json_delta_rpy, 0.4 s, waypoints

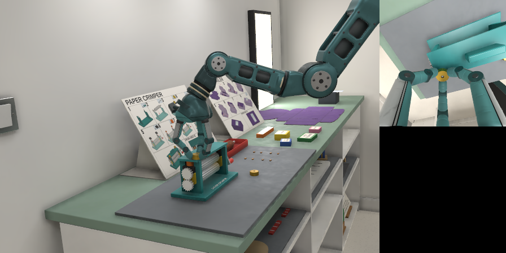R 605 37 995, 0 1 -100, -97 -24 0, 21, tips 0 -20 150, 16 9 151, -15 9 151. Base. Camera 560 1089 1277, 6 -98 -19, -100 -4 -7

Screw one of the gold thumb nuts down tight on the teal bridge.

{"arm": {"position": {"x": 1.8, "y": -0.8, "z": 0.9}, "rotation": {"roll": -0.3, "pitch": 0.1, "yaw": 18.2}, "grip": 0.17, "thumb": {"thumb_x": 0.0, "thumb_y": -2.2, "thumb_z": -0.1}, "index": {"index_x": 2.2, "index_y": 0.7, "index_z": -0.1}, "middle": {"middle_x": -2.3, "middle_y": 0.8, "middle_z": -0.1}}}
